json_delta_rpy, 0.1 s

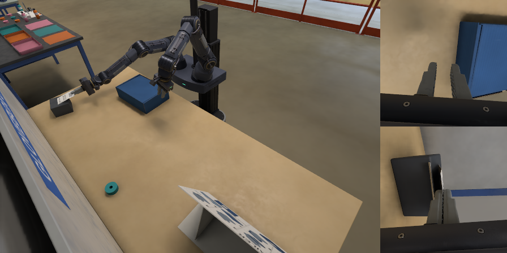R 868 -241 898, 98 -16 -12, 12 -2 99, 0. L 538 287 961, 9 -33 -94, 4 -94 34, 20. Base. Camera 1077 1152 1675, -46 -54 -70, -72 69 -6

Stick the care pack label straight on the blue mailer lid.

{}
